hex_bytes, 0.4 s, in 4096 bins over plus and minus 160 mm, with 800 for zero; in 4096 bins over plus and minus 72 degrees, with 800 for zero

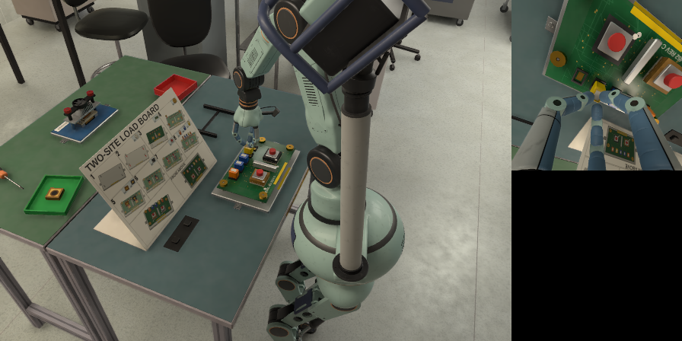R -19 894 1098, -1 100 0, -40 0 -92, 11, tips 0 -13 146, 12 6 147, -12 8 146. Base. Camera 987, 0 68 73, 100 -1 0

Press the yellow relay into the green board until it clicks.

800800800800800800FF680083E8007B97D98038377D9802800800800
